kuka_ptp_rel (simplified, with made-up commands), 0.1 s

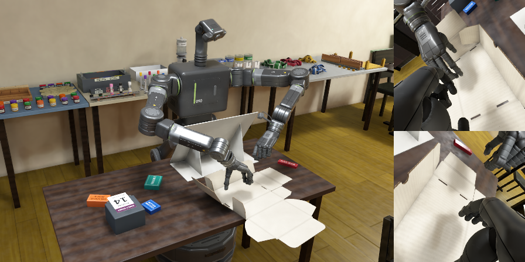R joints 84 34 -96 78 116 -53 -64, 514 -89 69, 5 1 -100, -8 100 0, 89, tips 15 -5 124, 21 99 125, 4 99 125, -12 100 122, -28 98 106. L joints 102 40 -113 102 105 -35 -24, 472 76 127, 5 1 -100, -25 97 -1, 26, tips 16 -18 107, 17 -74 106, 6 -43 73, -10 -40 65, -21 -39 59. Torso joints 268. Base. Camera 1576 -886 885, -80 45 -40, 48 88 3

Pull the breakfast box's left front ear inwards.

R: PTP_REL {A1 -1.66, A2 -0.65, A3 0.30, A4 -1.51, A5 -0.31, A6 0.52, A7 -1.33}
R: GRIP(89.1)
L: GRIP(26.9)
L: SET_index({index_x -0.6, index_y -2.0, index_z 0.3})
L: SET_middle({middle_x 1.0, middle_y 0.0, middle_z 0.0})
L: SET_ring({ring_x 0.0, ring_y 0.0, ring_z 1.0})
L: SET_little({little_x -0.1, little_y 1.0, little_z 0.2})
